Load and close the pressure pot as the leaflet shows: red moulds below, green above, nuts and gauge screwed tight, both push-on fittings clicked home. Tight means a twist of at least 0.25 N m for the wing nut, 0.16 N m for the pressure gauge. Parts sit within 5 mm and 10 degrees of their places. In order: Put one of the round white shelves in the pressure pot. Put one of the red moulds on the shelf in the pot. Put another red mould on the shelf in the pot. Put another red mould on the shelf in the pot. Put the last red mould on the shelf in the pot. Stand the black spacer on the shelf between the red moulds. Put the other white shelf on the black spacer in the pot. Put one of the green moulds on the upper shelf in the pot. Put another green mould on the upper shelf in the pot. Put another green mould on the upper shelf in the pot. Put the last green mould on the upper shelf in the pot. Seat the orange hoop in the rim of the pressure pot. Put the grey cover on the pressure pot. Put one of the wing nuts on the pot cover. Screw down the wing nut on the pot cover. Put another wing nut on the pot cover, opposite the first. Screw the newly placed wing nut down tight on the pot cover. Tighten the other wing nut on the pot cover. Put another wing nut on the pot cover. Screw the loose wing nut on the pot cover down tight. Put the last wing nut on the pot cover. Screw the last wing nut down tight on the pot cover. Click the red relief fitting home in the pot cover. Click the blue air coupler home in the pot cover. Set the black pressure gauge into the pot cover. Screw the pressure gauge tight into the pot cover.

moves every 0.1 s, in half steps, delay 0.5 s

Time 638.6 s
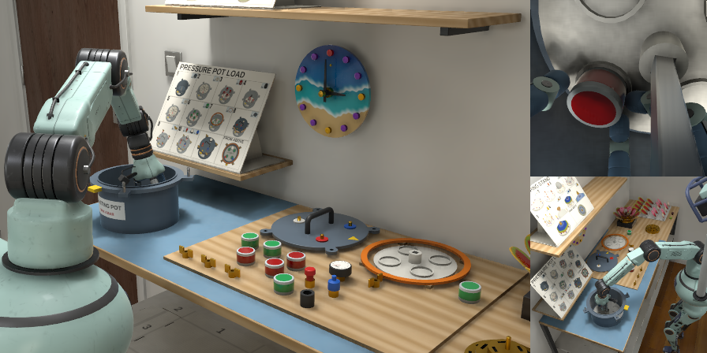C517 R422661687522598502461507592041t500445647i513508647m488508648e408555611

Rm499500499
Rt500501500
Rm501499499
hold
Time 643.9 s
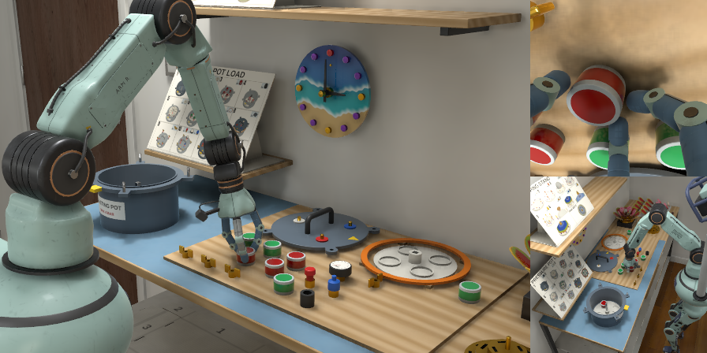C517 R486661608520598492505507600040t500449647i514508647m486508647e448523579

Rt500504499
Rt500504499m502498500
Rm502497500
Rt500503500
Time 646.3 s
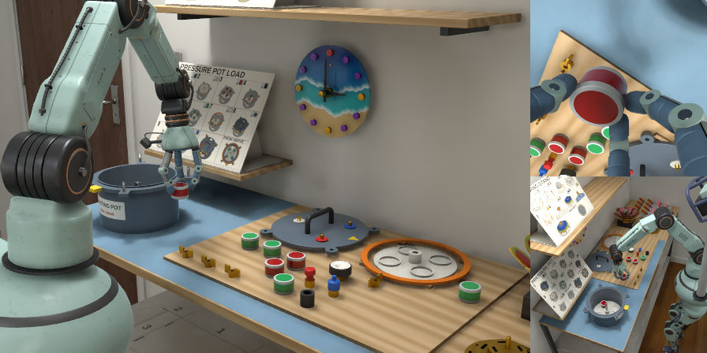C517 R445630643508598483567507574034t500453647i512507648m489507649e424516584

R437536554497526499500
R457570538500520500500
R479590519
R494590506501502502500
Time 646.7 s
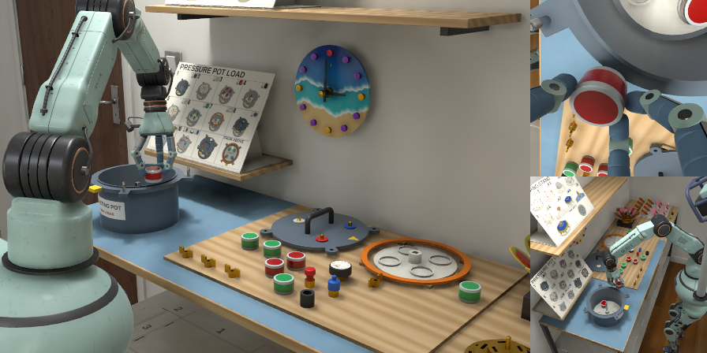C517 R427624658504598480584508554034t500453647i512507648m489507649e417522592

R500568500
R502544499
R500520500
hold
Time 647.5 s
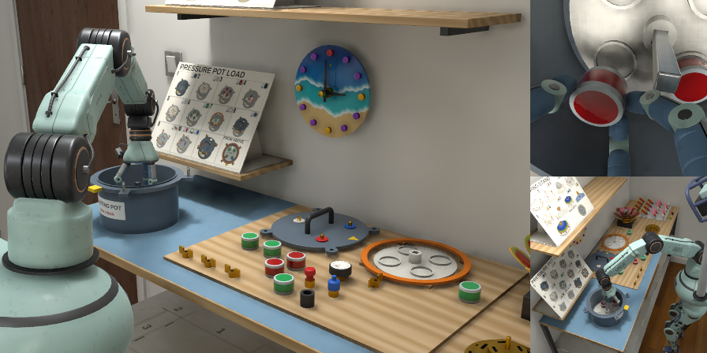C517 R414648669500598478592508538034t500453647i512507648m489507649e412543606

R501526502
R501536502499498498500
R500540500501496497500
R498536501
R500524500
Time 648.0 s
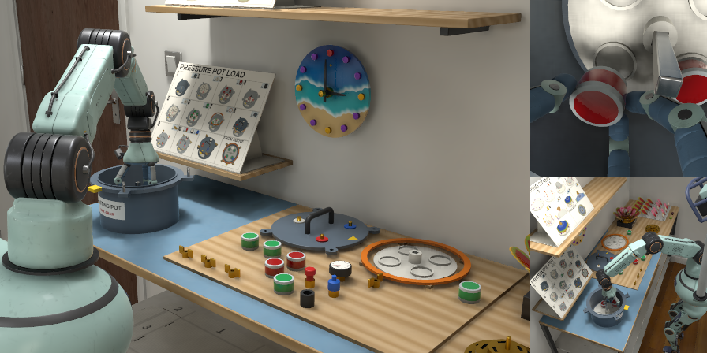C517 R414648669500598478592508538034t500453647i512507648m489507649e412544607

R500518500
R500512500
R500506500
R500502500
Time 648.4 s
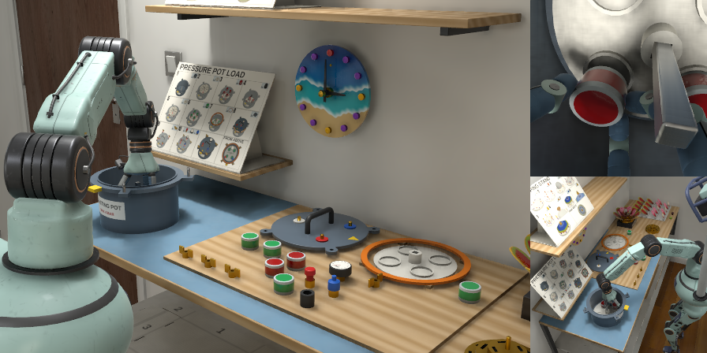C517 R414656669502598478592507539034t500453647i512507648m489507649e411548608

hold
hold
Rt500491500i502501500m498501500
hold
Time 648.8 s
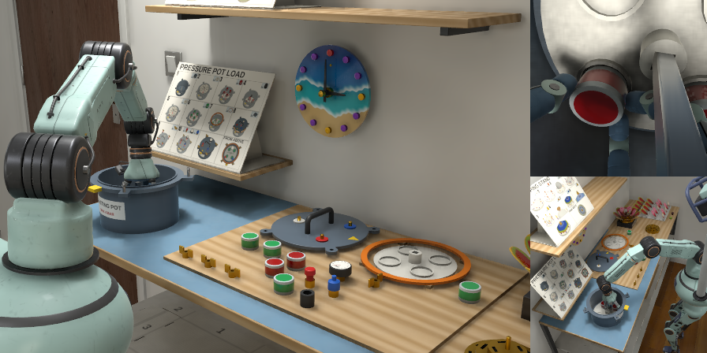C517 R414660669502598479592507539034t500453647i512507648m489507649e411550609

Rt500491500
Rt500495500i502501500m498501500
Rt500499500m498501500
Rt500502499i501501499m498501499
Rm498501500
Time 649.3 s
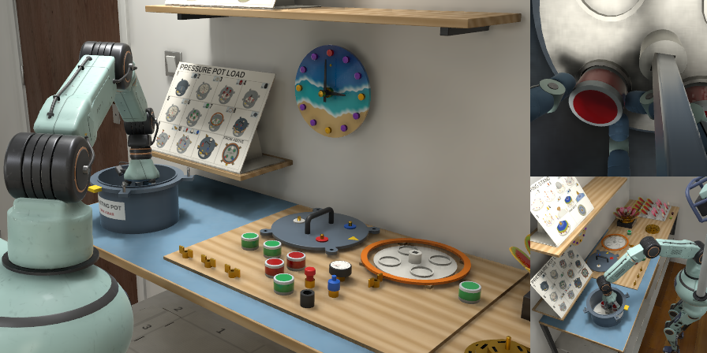C517 R414660669502598479592507539037t500449647i513507648m488507648e411551610

Ri500500499
Rm499500499
Rm499500499
hold
Rm500500499
R500498500
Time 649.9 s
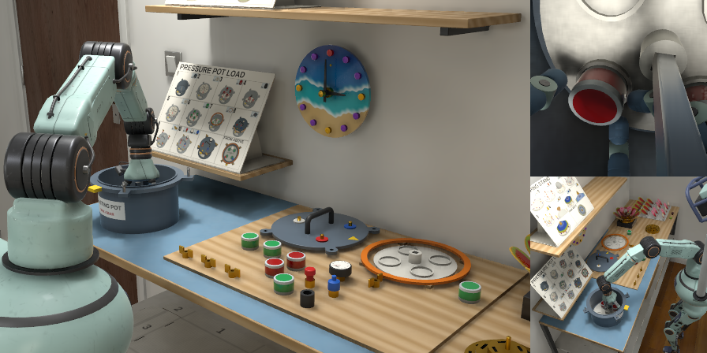C517 R414660669502598479592507539044t500445647i515509647m485509648e411551610

R500480500
R500456500
R500426500
R501404497500502500500
R505394493500508500500
R514398485500514500500
R538418465502520499500
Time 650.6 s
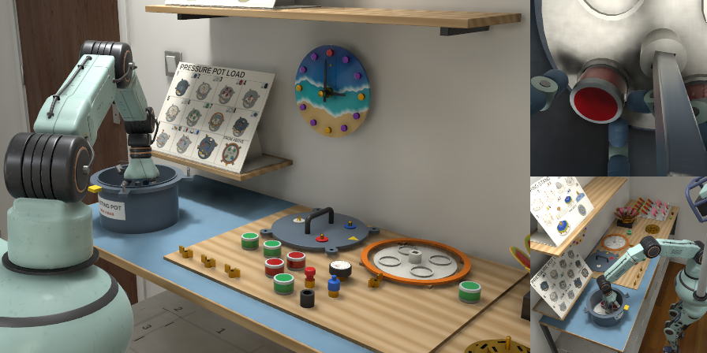C517 R414658669502598479592507539044t500445646i515509646m485509646e411550609

R558444444502526499500
R573468431502532499500
R578492426502532499500
R579508425503534498500
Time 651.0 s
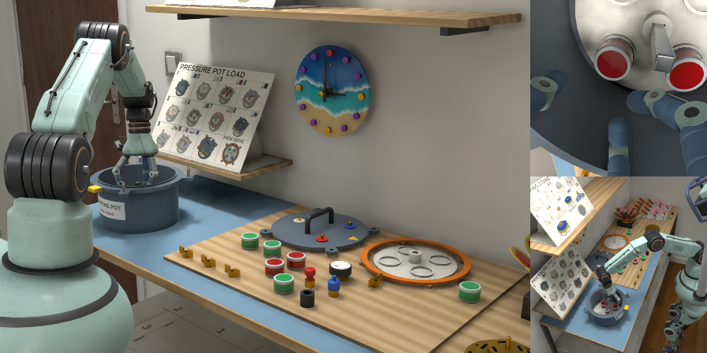C517 R415639669501598479593507537044t500445646i515509646m485509646e412538604

R579516425503536498500
R578520426502538499500
R576522427500538500500
R573522431500536500500
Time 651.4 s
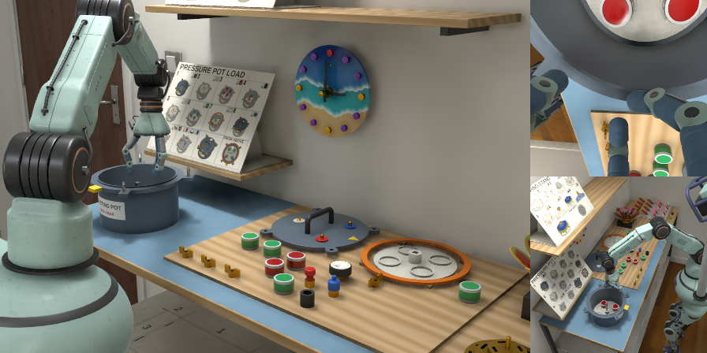C517 R426626658498598481598506519044t500445646i515509646m485509646e418524593

R572522432502536499500
R573522431502536499500
R572522432501536502500
R573522431499538503500
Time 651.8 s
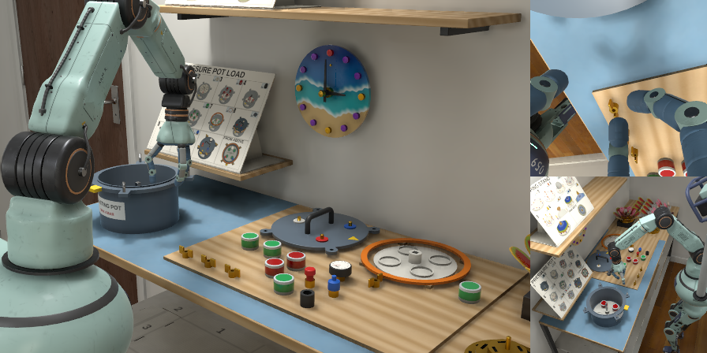C517 R443628642494599485600505492044t500445646i515509646m485509646e426516583

R572522429498538501500
R572522429498536501500
R576522427498536501500
R578522426498536501500
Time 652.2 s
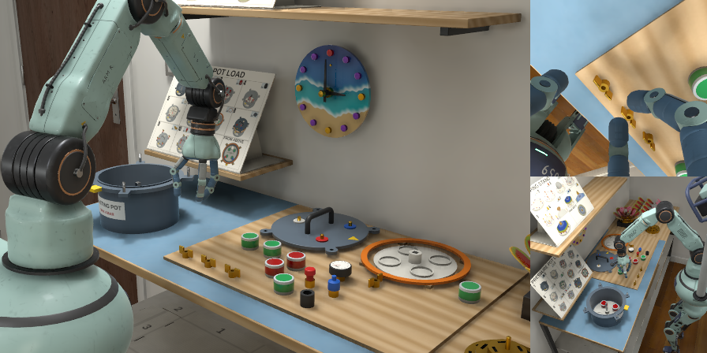C517 R459633627490599488594506465044t500445646i515509646m485509646e435513576

R578524426498534501500
R576526427499532503500
R576528427498532504500
R570528433497528502500
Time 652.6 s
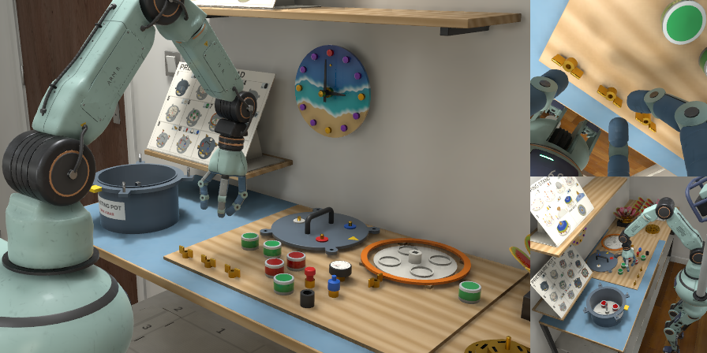C517 R474638611485598492580507440044t500445646i515509646m485509646e445514570

R561530442498522501500
R544528459498514501500
R524522477497508499500
R509512492
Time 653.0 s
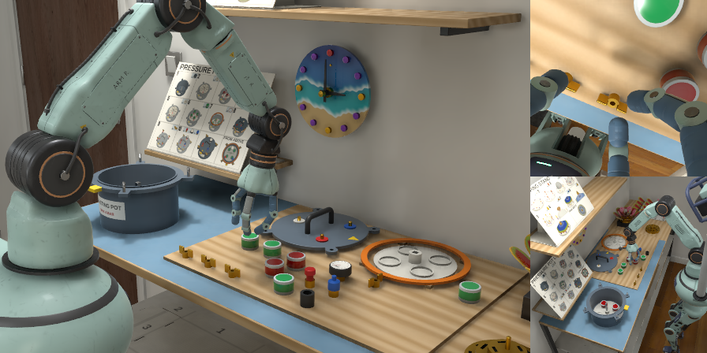C517 R491643595481598496561508421044t500445646i515509646m485509646e456517563

hold
hold
R498512501
R498526504
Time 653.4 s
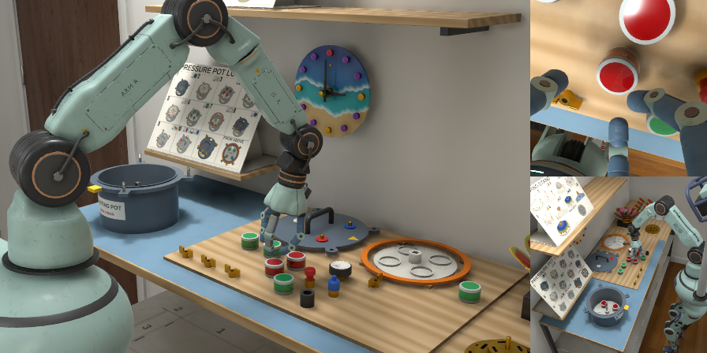C517 R504650583478598498546508412044t500445646i515509646m485509646e466523558

R498536505
R500536504
R499530503503500501500
R498520501
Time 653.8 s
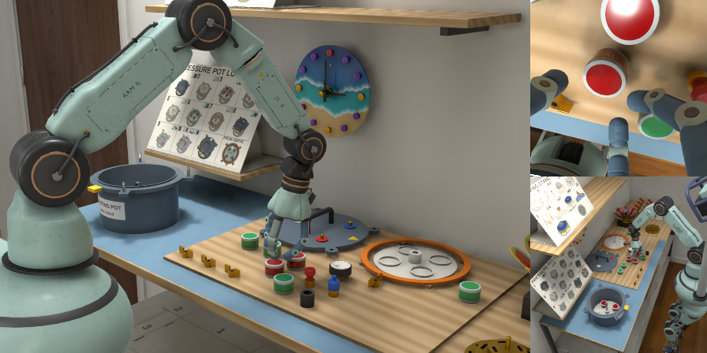C517 R505651582479598497545507411044t500445646i515509646m485509646e467524558

R500510500
hold
hold
hold
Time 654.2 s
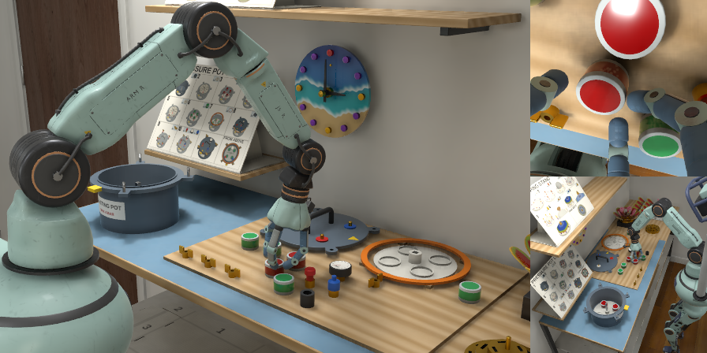C517 R505658582479598497545507411044t500445646i515509646m485509646e470528559

Rt500508500i498499500m502499500
hold
Rm502499500
Ri498499500m502499500
Ri498499500m502499500
Rt500502500
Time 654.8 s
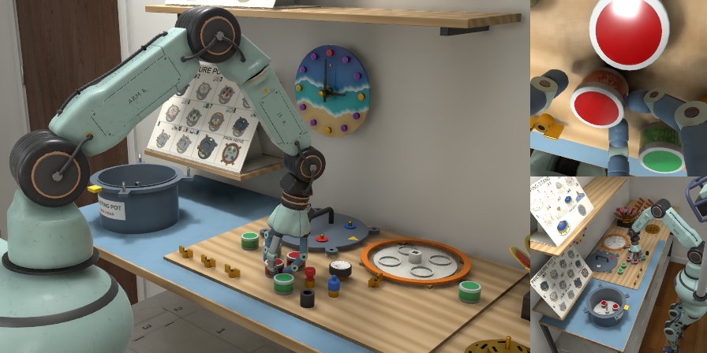C517 R505661583478598498545508411044t500445646i515509646m485509646e471530560

Ri498498500m502499500
Rt500503500
hold
Rm502498500
Rt500503501
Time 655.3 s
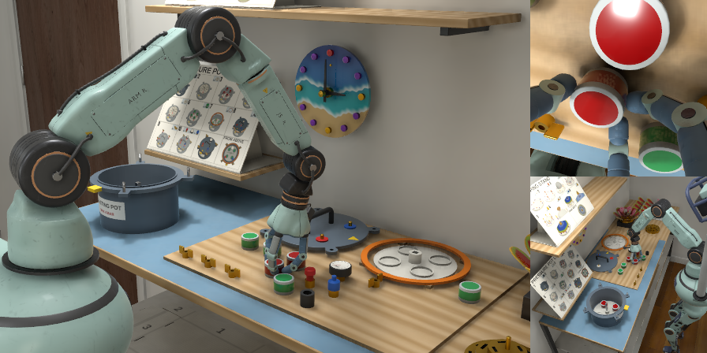C517 R505661583478598498545508411036t500452647i513508647m487508647e471530560

hold
R500498500t500504500
R500482500
R497460502
R485434513
R468420525
R450422542498502501500
R437436554498502501500
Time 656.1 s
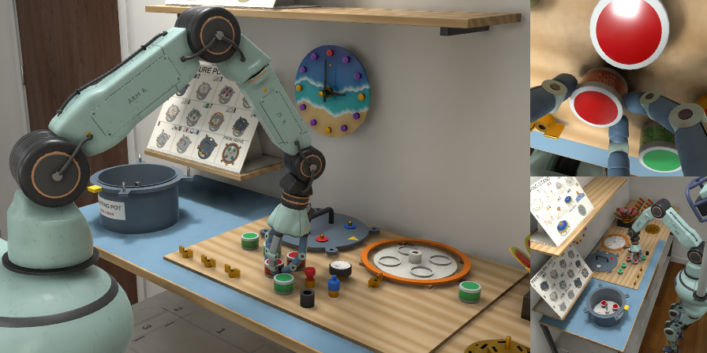C517 R505660583478598498545508411035t500453648i512507647m488507648e471530560

R431454560
R428466564
R423474567
R421480568501502502500
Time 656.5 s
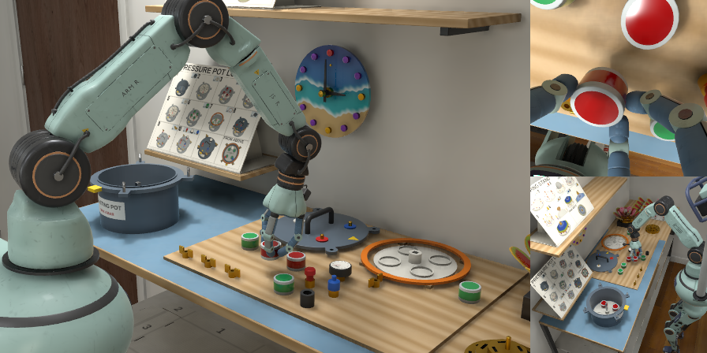C517 R502648585479598498545508411034t500454647i512507648m488508648e464521558

R422482569
R423484567
R419484569500502500500
R419484569
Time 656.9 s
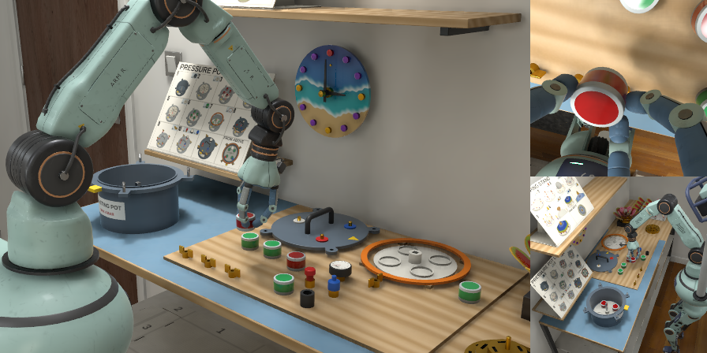C517 R487636598479598498545507411034t500454647i512507648m488508648e452513562

R419484569
R422484569
R422484569501502502500
R421484568
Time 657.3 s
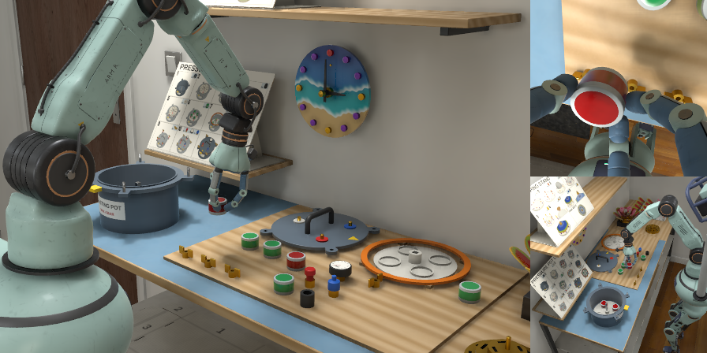C517 R470632613479598498544507410034t500454647i512507648m488508648e443511567

R421484568
R419484569
R423484567501502502500
R422484569
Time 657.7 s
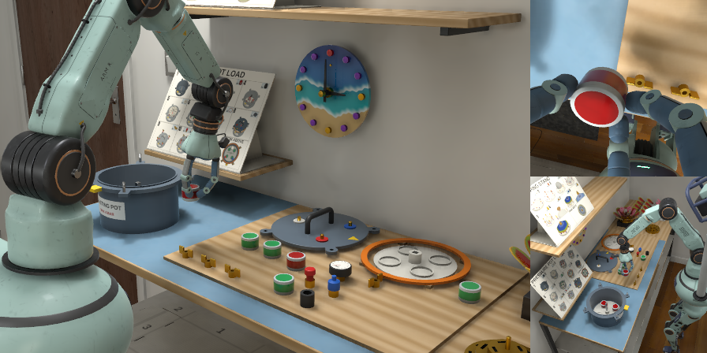C517 R452629628479598497543507410034t500454647i512507648m488508648e434510572

R420484570
R419486569
R419490569
R421496568503502501500
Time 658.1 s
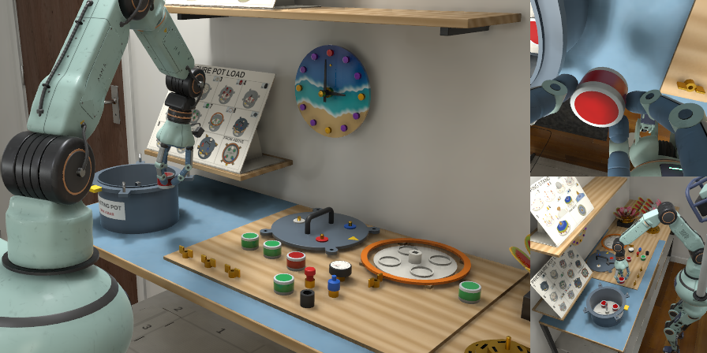C517 R435626643479598497543507410034t500454647i512507648m488508648e427512578

R422508569
R426522565500502500500
R444552550
R467580530
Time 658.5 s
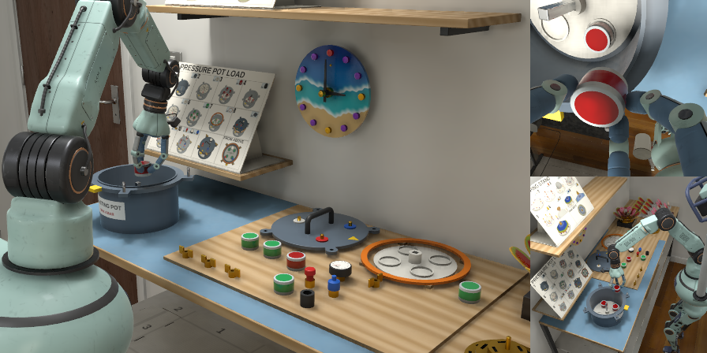C517 R418622658479598497542507409035t500454647i512507648m488508648e419516586

R486592512
R497586502
R500562500
R500540500
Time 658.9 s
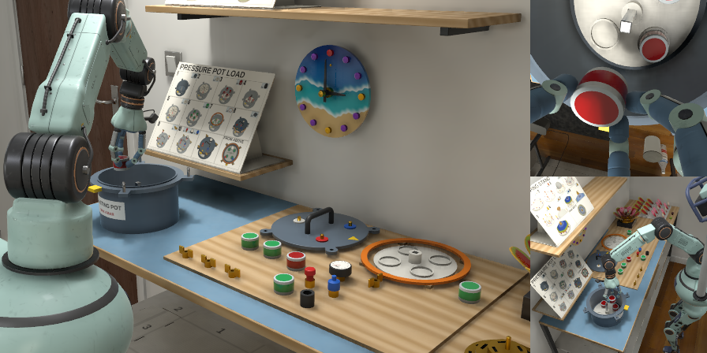C517 R401624673479598498541507409034t500454647i512507648m488508648e412525595

R502518499
hold
hold
hold
